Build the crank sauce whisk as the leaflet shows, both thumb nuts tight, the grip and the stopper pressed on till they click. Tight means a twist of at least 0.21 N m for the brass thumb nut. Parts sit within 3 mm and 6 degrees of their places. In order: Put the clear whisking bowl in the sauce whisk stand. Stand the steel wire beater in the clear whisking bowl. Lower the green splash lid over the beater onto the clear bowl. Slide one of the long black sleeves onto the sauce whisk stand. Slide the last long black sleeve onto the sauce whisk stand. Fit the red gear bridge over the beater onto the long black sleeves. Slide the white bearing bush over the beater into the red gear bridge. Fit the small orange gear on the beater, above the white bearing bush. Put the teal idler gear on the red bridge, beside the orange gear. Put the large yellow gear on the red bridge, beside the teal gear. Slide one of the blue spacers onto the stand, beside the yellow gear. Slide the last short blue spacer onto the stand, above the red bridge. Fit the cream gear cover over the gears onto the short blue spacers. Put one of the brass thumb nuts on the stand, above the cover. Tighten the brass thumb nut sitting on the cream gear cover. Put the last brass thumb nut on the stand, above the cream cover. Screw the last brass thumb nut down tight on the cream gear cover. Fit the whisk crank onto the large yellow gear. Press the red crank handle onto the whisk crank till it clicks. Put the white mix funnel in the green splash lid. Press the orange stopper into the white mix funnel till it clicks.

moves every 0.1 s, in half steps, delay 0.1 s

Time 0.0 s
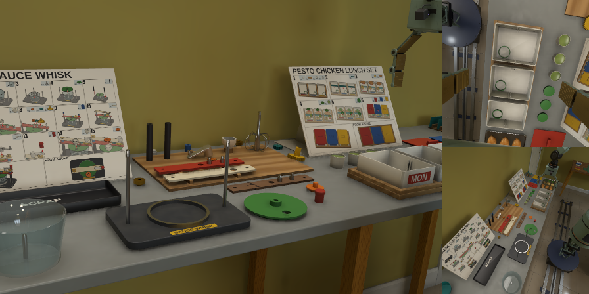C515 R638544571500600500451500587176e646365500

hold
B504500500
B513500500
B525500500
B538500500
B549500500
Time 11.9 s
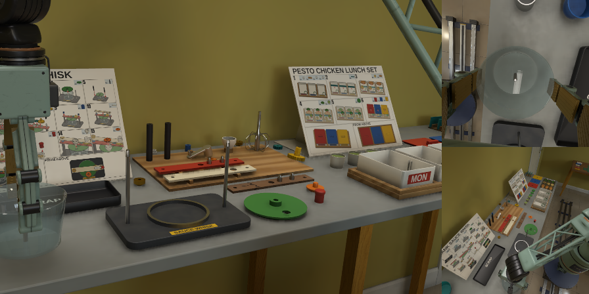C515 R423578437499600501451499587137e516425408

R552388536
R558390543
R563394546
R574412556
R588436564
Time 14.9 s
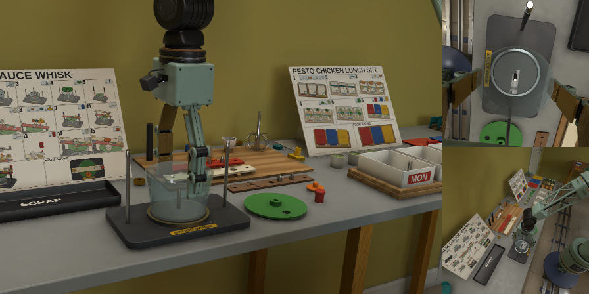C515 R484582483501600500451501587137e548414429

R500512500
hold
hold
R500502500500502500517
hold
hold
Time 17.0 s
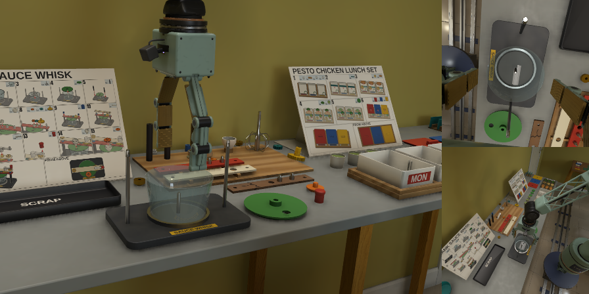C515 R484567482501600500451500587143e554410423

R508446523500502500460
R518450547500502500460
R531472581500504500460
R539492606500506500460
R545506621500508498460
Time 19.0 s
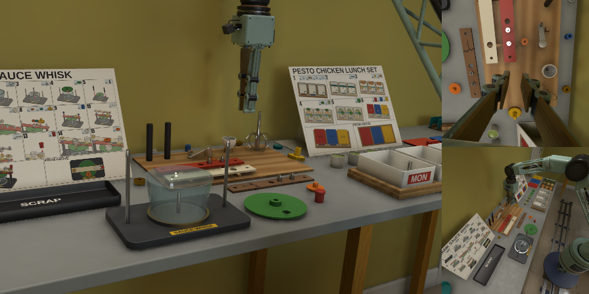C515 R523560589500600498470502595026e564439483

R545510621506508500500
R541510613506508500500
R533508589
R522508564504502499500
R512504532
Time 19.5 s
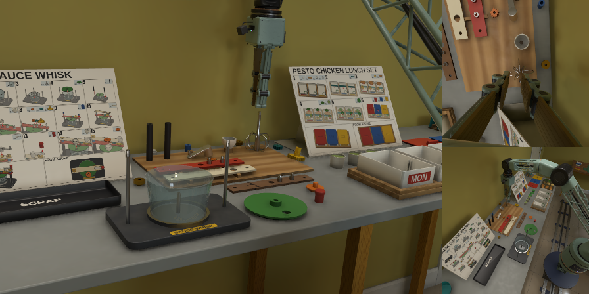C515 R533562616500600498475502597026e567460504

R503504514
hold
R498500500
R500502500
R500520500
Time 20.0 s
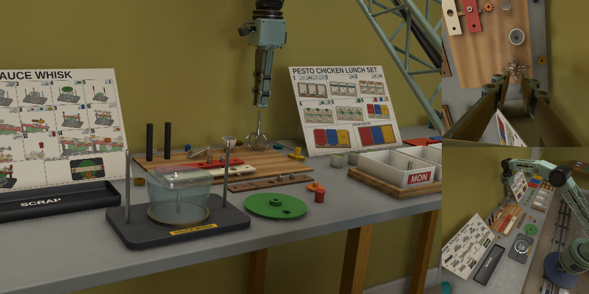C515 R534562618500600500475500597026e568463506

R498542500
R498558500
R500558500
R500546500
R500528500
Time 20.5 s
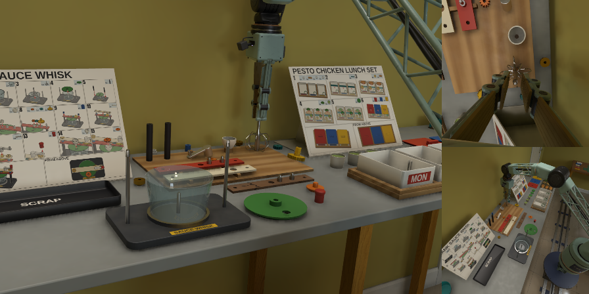C515 R534574618500600499475501597026e567465508

R500510500
hold
R500500500
hold
R500500500502500500474
hold
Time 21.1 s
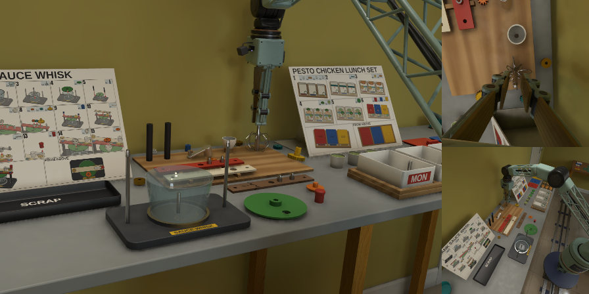C515 R534576618500600500475500597026e567465508

hold
hold
hold
hold
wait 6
R500488502
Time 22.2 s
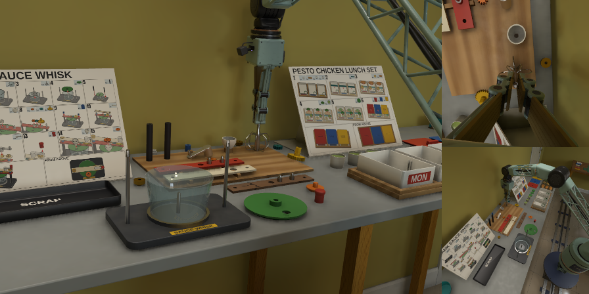C515 R534576618500600501475499597008e567465508

R502474501
R502456500
R499444494
R489436474
R478438446
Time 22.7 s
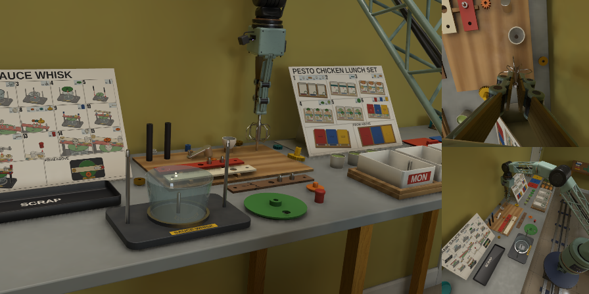C515 R534565617500600501475499597008e568460504

R465454412
R457470387
R452480374
R451480372
R451480372
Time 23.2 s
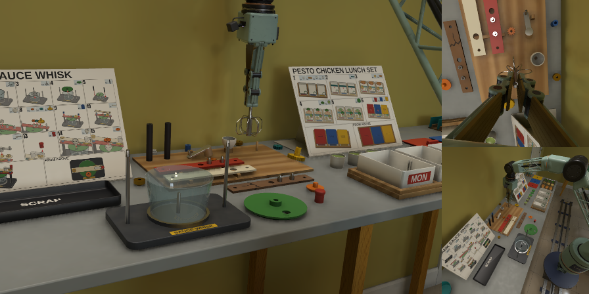C515 R524558592500600503475497597008e565442487

R452482374
R452482374
R450482374
R450482374
R450482374
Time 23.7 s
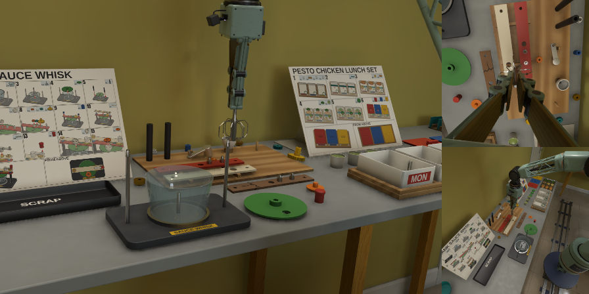C515 R512553559500600503475497597008e563425463

R452482374
R452482374
R450482374
R450484374
R450488374
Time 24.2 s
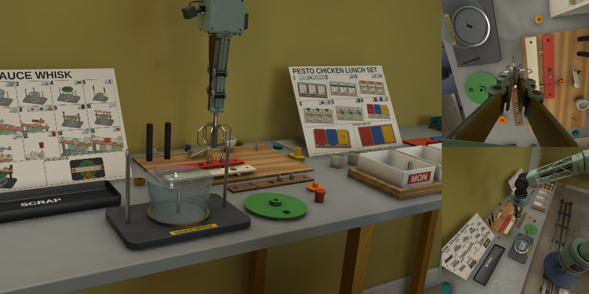C515 R499549526501600503475497597008e562413440

R450490374
R449494372
R450498374
R453510386
R459524403
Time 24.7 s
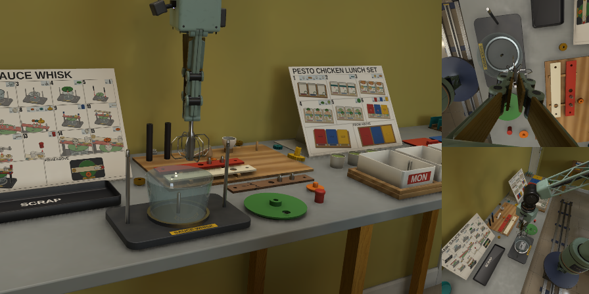C515 R487548493501600503475497597008e562407422

R474540438
R489546474
R495532497
R499514502
hold
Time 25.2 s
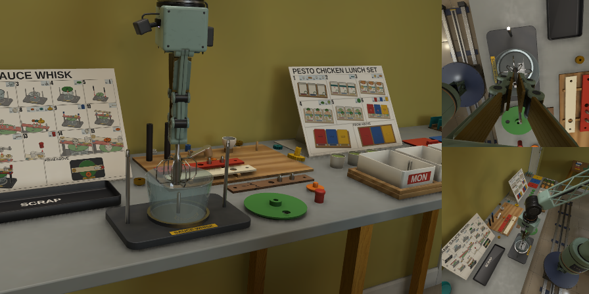C515 R482557482500600500475500597008e559407419

hold
R498498500502500500500
hold
R502508501
R507526504
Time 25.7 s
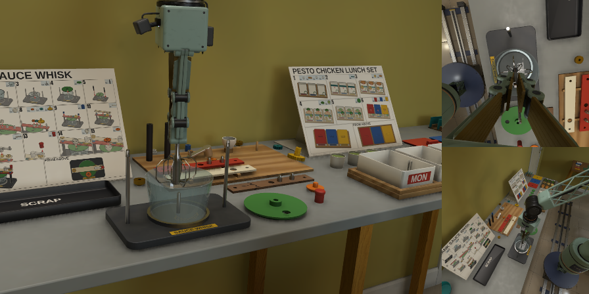C515 R482556482500600501475499597008e559407419

R507536504
R505534503
R502522500
R500510500
hold
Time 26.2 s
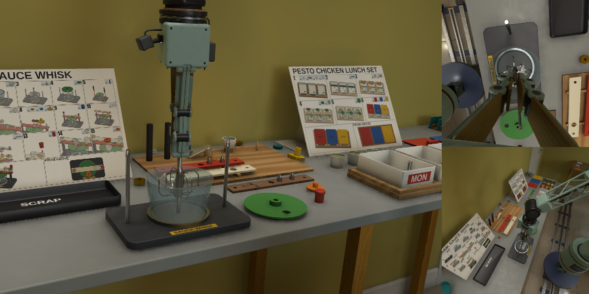C515 R484564483501600501475499597008e556409421

hold
hold
R500512500
R500526500
R500536502
R500536500
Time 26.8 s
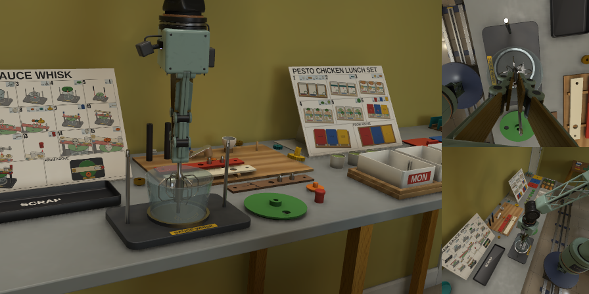C515 R484567483501600501475499597008e555409422

R500532500
R500524500
R500512500
hold
hold
R500504500502500500510
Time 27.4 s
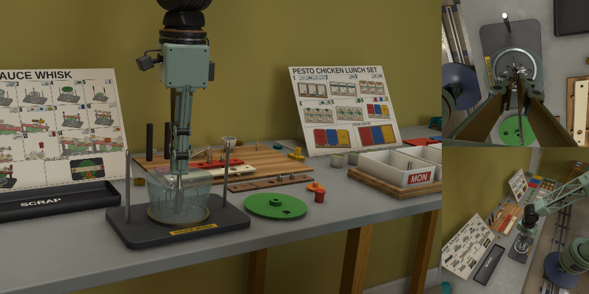C515 R484573483500600501475499597008e552411425

R500504500500500500508
hold
hold
hold
hold
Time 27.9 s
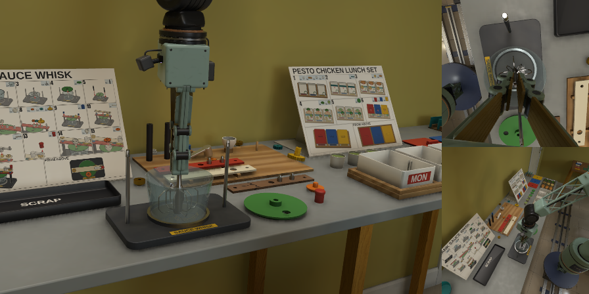C515 R484573483500600501475499597010e552411425

hold
hold
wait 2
R500486500500500500528
R500470500
R500452500
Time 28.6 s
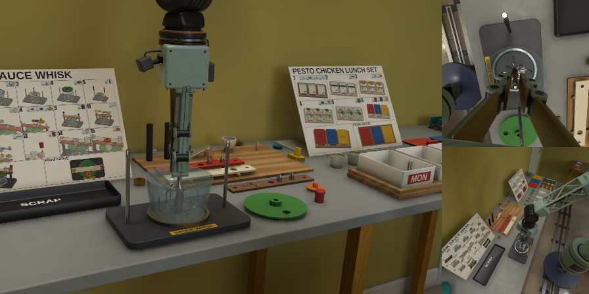C515 R484573483500600501475499597017e552411425

R503444503
R521434511500508498500
R547432521500520498500
R580450538500536500500
R607472549498548500500
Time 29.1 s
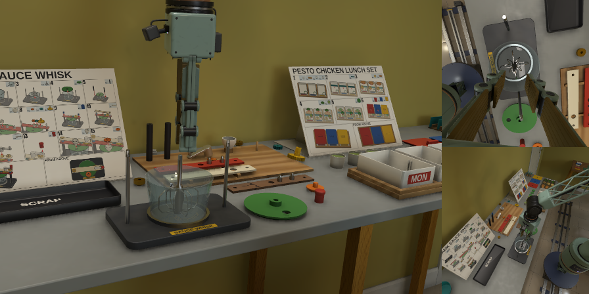C515 R488557485501600502481499598045e561407419

R622490558498554500500
R622502558500556498500
R615530554501552496500
R603560548501546496500
R586592540501538496500
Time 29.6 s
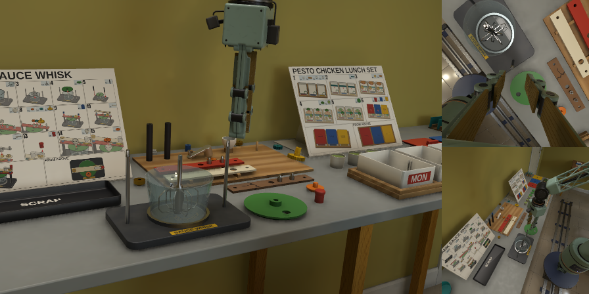C515 R517555499498600500526500597045e576404421

R570610532501532496500
R556620527503526495500
R549616523503522495500
R537592515503516497500
R523566511503510497500
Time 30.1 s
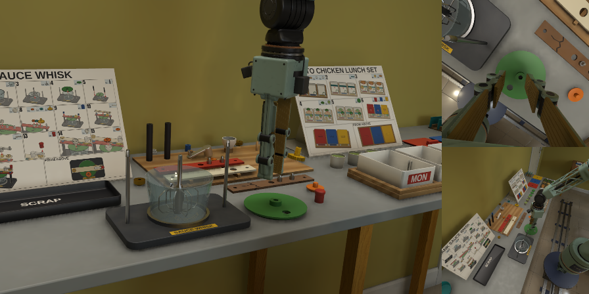C515 R534582507499600499552502586045e573410439

R512534505
R504514501504502499500
hold
hold
R500524500
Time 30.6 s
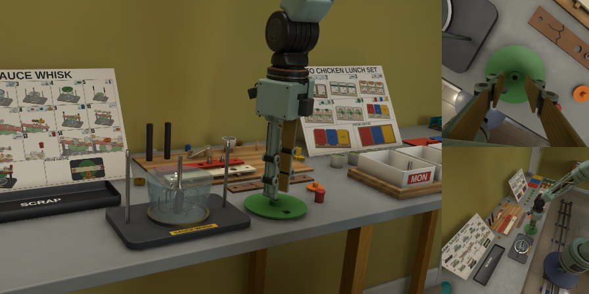C515 R538591509499600500556500583045e572413445

R500544498
R500546500
R502526500
R502512500
hold
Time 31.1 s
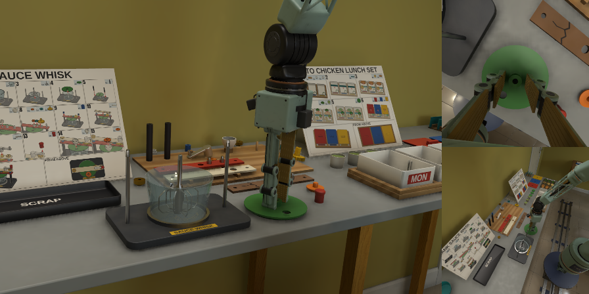C515 R538597509500600500556500583045e569416449

hold
R502512500500500500490
R502512500500500500490
R502512500502500500490
R500512498502500500490
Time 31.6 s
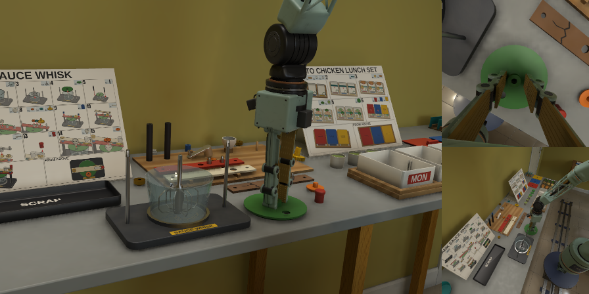C515 R538597509500600500556500583036e569416450

R500512500500500500490
R500512502500500500469
hold
hold
hold
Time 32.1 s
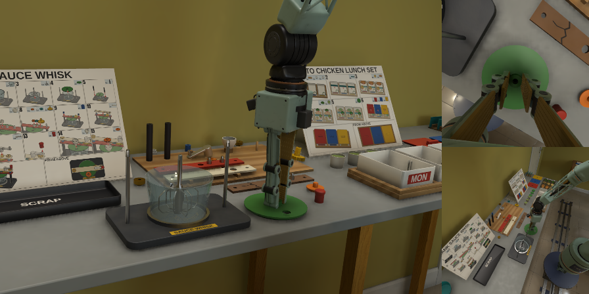C515 R538597509500600500556500583026e569416450

hold
R502502500
R502490500
R501468498
R500444498
R493414496500500498500
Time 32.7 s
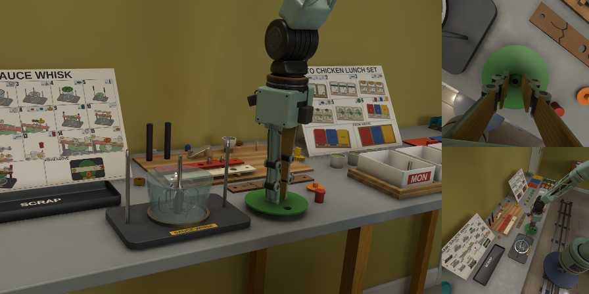C515 R538593508500600501556500583026e570414447

R484390494
R474372488
R465372484
R449378478498498500500
R433392471
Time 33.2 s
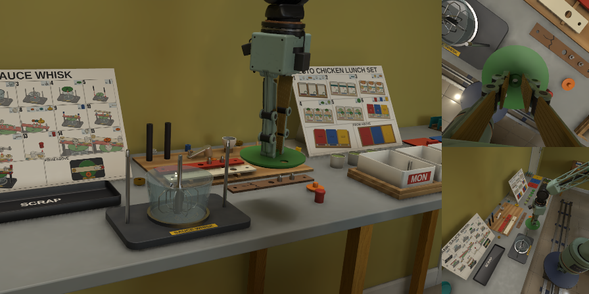C515 R532564505501600502556498583026e578405428

R409424459496496501500
R388458448
R374486443496496501500
R372498441497496503500
R374508443497496505500
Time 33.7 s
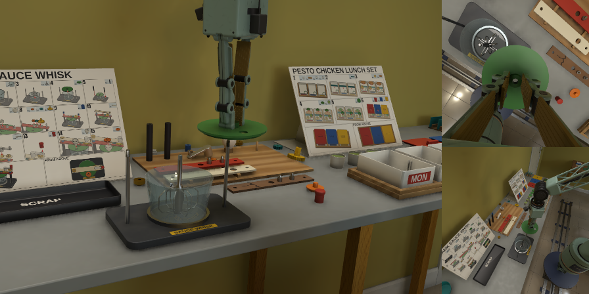C515 R506549493503600502553497585026e573403417

R384512447497496505500
R413524458
R447532476
R479526489
hold
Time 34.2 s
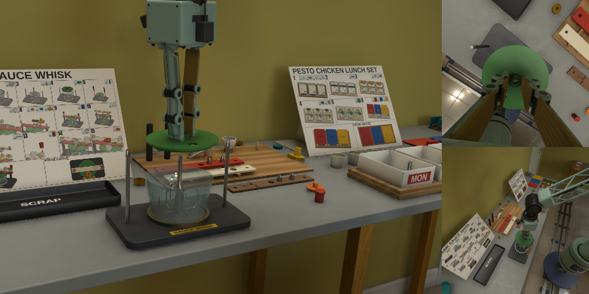C515 R484555483502600501551498586026e559407418

hold
hold
R499518502
R499532502
R498534500
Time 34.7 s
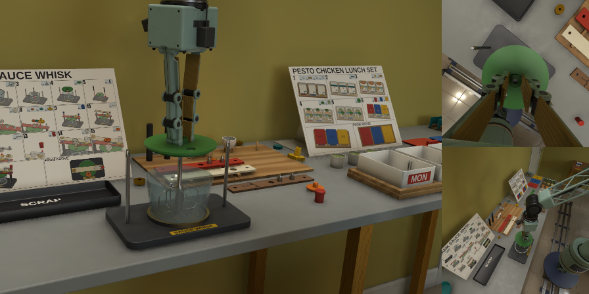C515 R484557483500600501552499586026e559407419

R500520500500500500500
R500514500
R500514500
hold
hold
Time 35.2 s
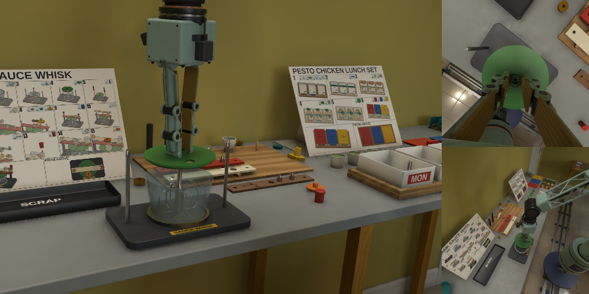C515 R483563483501600500552499586026e556409421

hold
hold
R502514500
R502530500
R500544500
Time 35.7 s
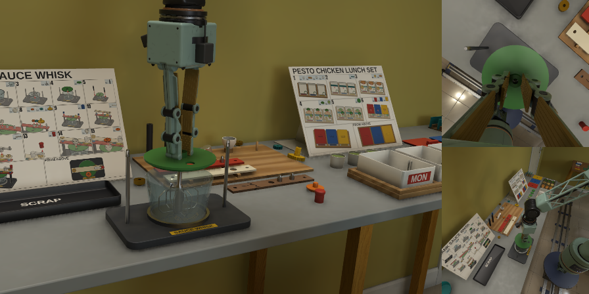C515 R484565483501600500551499586026e556409422

R500542500
R500536498
R500524500
R500512500
hold
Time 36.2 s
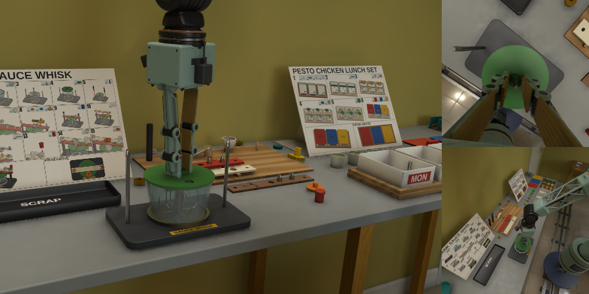C515 R484573483500600500552500586026e552411425

hold
R500506500500500500510
R500506500500500500509
hold
hold
hold
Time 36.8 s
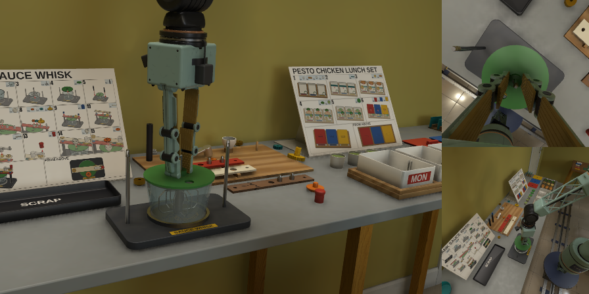C515 R484573483500600500552500586034e552411425

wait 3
R500492500
R500474500
R500452500
R499440504
R496442524500502498500
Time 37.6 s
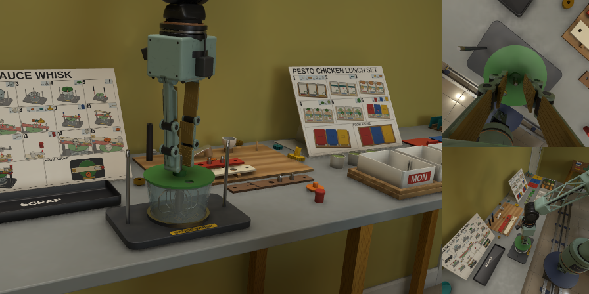C515 R484568483500600500552500586035e554410423

R491452548
R486478582498506499500
R482500610498508500500
R480514627500510500500
R479514629502510500500
